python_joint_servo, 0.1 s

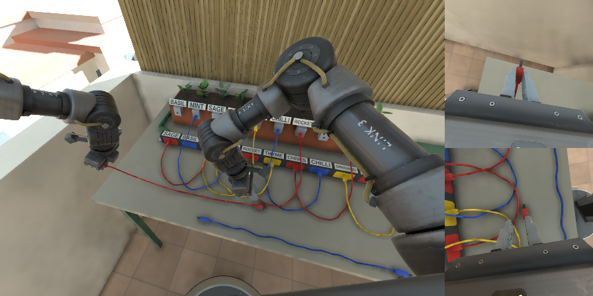R joints 99 -6 -129 100 -75 16 115, 422 -146 76, -13 -46 -88, -96 27 0, 25. L joints 104 25 -136 93 -70 -9 48, 572 390 105, 15 46 -88, 95 -31 0, 14. Torso joints 754. Base. Camera 129 -6 648, 66 -6 -75, -10 -100 0
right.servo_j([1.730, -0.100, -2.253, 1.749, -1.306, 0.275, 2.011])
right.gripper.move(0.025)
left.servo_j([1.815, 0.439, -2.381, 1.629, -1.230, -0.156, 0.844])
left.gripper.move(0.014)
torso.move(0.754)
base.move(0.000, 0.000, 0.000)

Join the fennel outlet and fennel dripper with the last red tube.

right.servo_j([1.727, -0.109, -2.253, 1.737, -1.307, 0.279, 2.008])
left.servo_j([1.813, 0.449, -2.374, 1.625, -1.235, -0.162, 0.833])
left.gripper.move(0.000)
